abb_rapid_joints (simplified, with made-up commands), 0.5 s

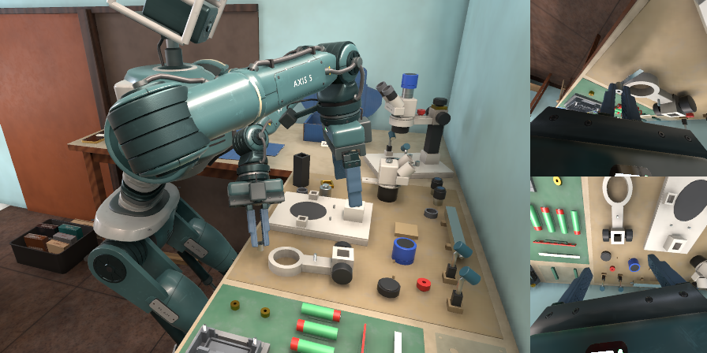R joints 131 62 -111 117 107 -89 45, 407 -262 192, 17 2 -98, -13 99 0, 98. L joints 108 -15 -106 108 68 -45 63, 249 -235 48, 15 -54 -83, 96 27 0, 12. Torso joints 263. Base. Camera 325 -852 472, -9 91 -41, 100 10 -1
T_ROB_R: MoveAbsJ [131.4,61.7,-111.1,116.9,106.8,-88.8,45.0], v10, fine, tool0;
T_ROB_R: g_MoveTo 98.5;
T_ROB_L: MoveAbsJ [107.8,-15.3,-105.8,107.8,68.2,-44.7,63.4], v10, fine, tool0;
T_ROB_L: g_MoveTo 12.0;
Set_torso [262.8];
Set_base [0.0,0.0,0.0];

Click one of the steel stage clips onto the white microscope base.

T_ROB_L: MoveAbsJ [111.2,-12.3,-103.8,111.2,66.5,-61.2,90.4], v150, fine, tool0;
T_ROB_L: g_MoveTo 0.0;
Set_base [-0.1,0.0,0.0];
